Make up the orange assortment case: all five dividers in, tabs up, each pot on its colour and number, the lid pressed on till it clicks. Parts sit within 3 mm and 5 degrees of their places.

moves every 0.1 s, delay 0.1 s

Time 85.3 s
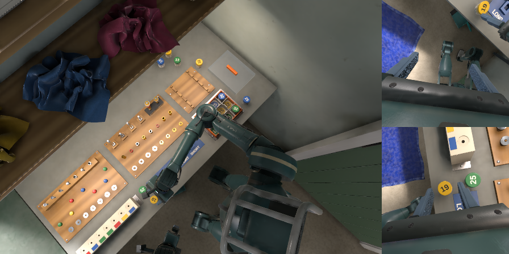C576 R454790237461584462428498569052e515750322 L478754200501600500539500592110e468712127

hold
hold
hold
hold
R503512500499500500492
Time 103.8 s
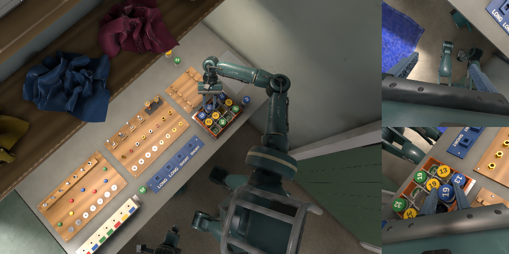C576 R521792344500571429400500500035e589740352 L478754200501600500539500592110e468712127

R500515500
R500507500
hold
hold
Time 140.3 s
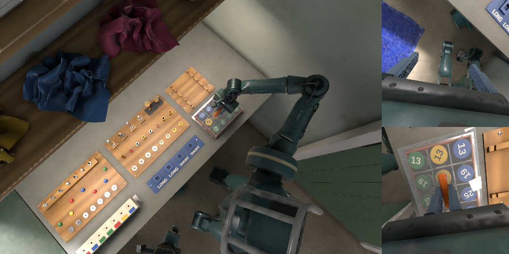C576 R533793341481597482429499570013e615718341 L478754200501600500539500592110e468712127

R500512500
R501514500
R500516500500500499500
R500518500
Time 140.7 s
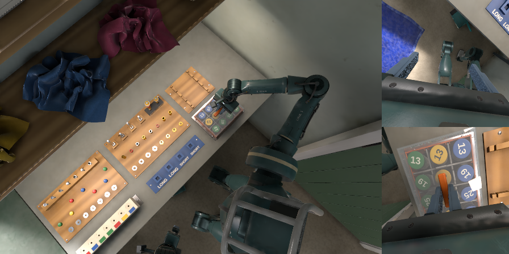C576 R533793341480596482429498570013e615718341 L478754199501600500539500592110e468712127

R500519500
hold
R500501501500500500500 L499500502
hold
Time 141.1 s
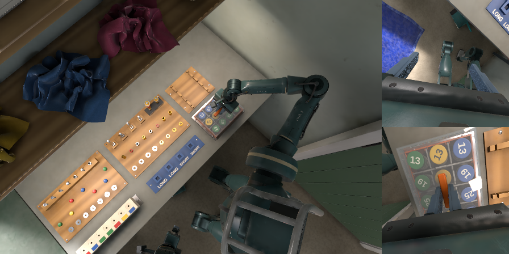C576 R533794341481596482429499570013e615718341 L478754199501600500539500592110e468712127

hold
hold
hold
hold
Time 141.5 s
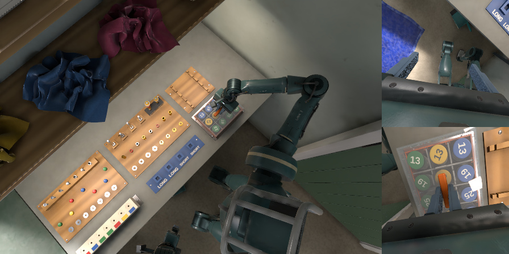C576 R533794342481596482429499570013e615718341 L478754200501600500539500592110e468712127

hold
hold
hold
R500502500500500499527
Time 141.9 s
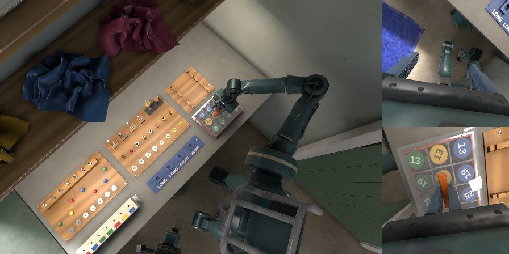C576 R533794342481596482429499570013e615718341 L478754200501600500539500592110e468712127

R500502499
hold
hold
hold
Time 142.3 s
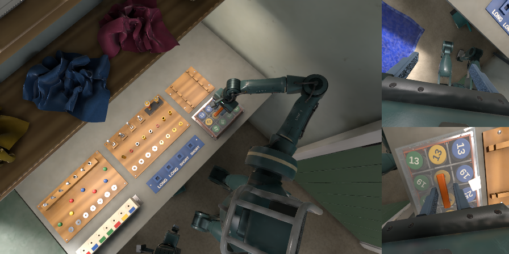C576 R533794342481597482429499570040e615718341 L478754200501600500539500592110e468712127

hold
R501499499500500500520
R501490499
R500476500
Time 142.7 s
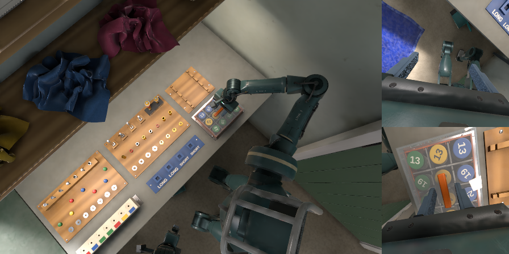C576 R533792341482597482429500570049e615717341 L478754200501600500539500592110e468712127

R500460500
R500449500
R500447500
R500451500
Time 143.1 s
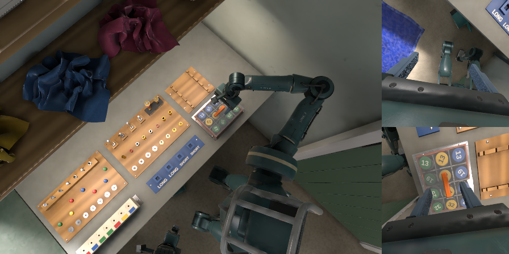C576 R533773342481597483429499570060e618716338 L478754200501600500539500592110e468712127

R500463500
R500477500
R499490500
hold
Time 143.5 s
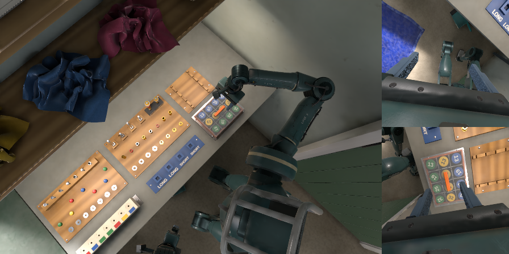C576 R533762342481597482429499571060e618716339 L478754200501600500539500592110e468712127

hold
hold
hold
hold
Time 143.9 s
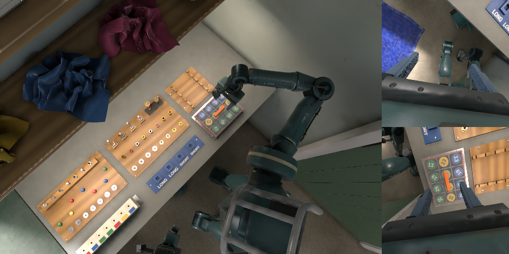C576 R533762341481597482429499571060e618716339 L478754200501600500539500592110e468712127

hold
hold
hold
hold
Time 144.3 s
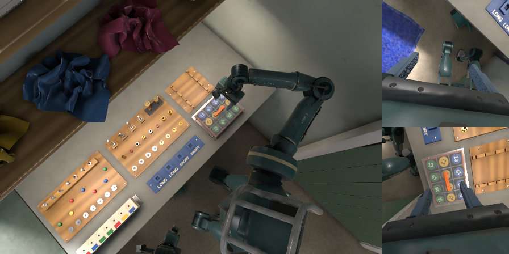C576 R533762341481597482429499571060e618716339 L478754200501600500539500592110e468712127

done
